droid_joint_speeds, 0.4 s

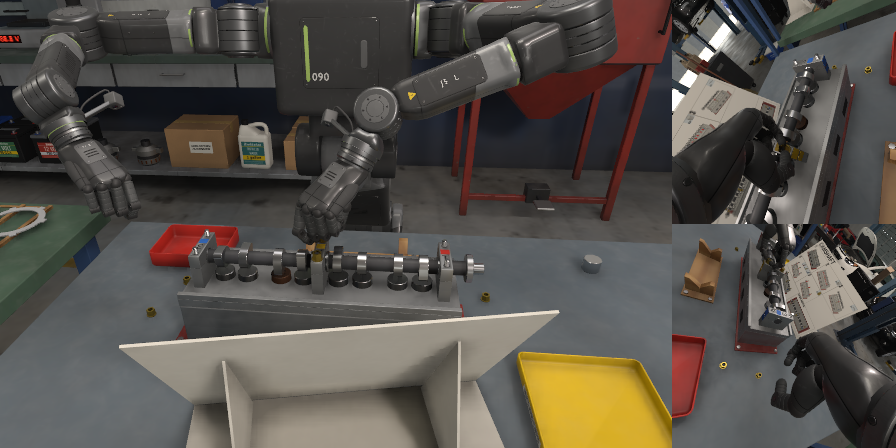R joints 102 80 -111 104 116 -52 -48, 411 -342 183, 0 0 -100, 49 87 0, 12, tips 18 28 106, 18 66 108, 7 44 74, -10 40 66, -22 39 60. L joints 101 30 -115 115 56 -43 59, 420 8 159, 0 0 -100, -72 70 0, 2, tips 18 -34 106, 19 -58 108, 6 -45 62, -10 -43 56, -22 -42 51. Torso joints 343. Base. Camera 1078 128 582, -86 -13 -50, -13 99 -2

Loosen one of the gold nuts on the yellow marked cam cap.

[0.00, 0.00, 0.01, 0.00, 0.00, 0.00, 0.00, 0.87, 0.000, 0.000, 0.000, 0.000, 0.000, 0.000, 0.000, 0.000, 0.000, 0.000, 0.000, 0.000, 0.000, 0.000, 0.000, -0.20, -0.47, 0.27, 0.00, -0.14, -1.57, 1.89, 1.00, 0.000, 0.000, 0.000, 0.000, 0.000, 0.000, 0.000, 0.000, 0.000, 0.000, 0.000, 0.000, 0.000, 0.000, 0.000, 0.000, 0.000, 0.000, 0.000]
